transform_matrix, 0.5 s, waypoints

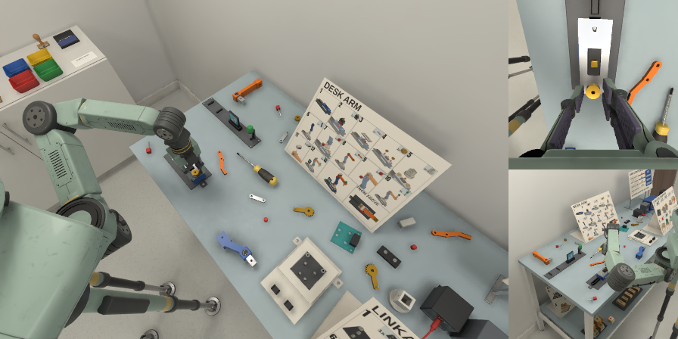R 520 -121 65, 0 0 -100, 85 -53 0, 31. Base. Camera 177 -476 795, 47 18 -86, 27 -96 -5
matrix: 0.530 0.848 -0.001 0.520 0.848 -0.530 0.001 -0.121 0.000 -0.001 -1.000 0.065; gripper: 0.031
base: 0.000 0.000 0.000

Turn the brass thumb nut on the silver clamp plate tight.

matrix: 0.532 0.847 -0.001 0.520 0.847 -0.532 0.004 -0.121 0.002 -0.003 -1.000 0.065; gripper: 0.000
